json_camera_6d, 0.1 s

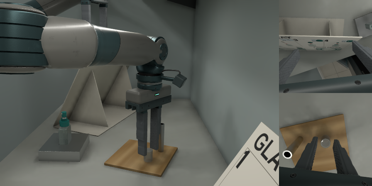R 24 146 742, -1 97 24, -68 17 -72, 38. L -152 -193 966, -1 97 24, -25 23 -94, 128. Camera 367, 1 -97 -24
{"right": {"position": [0.024, 0.146, 0.742], "rotation": [0.737, 0.171, -0.654, -0.676, 0.172, -0.717], "gripper": 0.038}, "left": {"position": [-0.152, -0.193, 0.966], "rotation": [0.968, 0.070, -0.240, -0.250, 0.230, -0.941], "gripper": 0.128}}

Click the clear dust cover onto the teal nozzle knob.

{"right": {"position": [0.024, 0.161, 0.746], "rotation": [0.737, 0.170, -0.654, -0.676, 0.174, -0.716], "gripper": 0.038}, "left": {"position": [-0.152, -0.192, 0.966], "rotation": [0.968, 0.069, -0.240, -0.250, 0.231, -0.940], "gripper": 0.128}}
